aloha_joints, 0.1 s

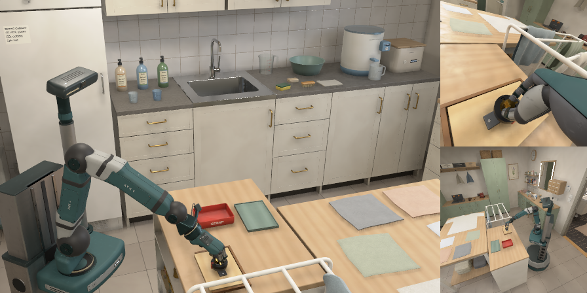R joints -14 5 119 15 35, 559 154 53, 6 37 -93, 97 -24 -3, 9, tips 15 30 125, 15 64 126, 7 45 63. Torso joints 476. Base. Camera 1115 -1051 1104, -38 82 -42, 91 42 0
[-0.239, 0.096, 2.077, 0.259, 0.614, 0.09, 0.015, 0.030, 0.125, 0.015, 0.064, 0.126, 0.007, 0.045, 0.063, 0.476, 0.000, 0.000, 0.000]

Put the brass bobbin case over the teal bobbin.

[-0.246, 0.115, 2.033, 0.318, 0.491, 0.00, 0.016, 0.040, 0.123, 0.017, 0.055, 0.124, 0.007, 0.045, 0.063, 0.476, 0.000, 0.000, 0.000]
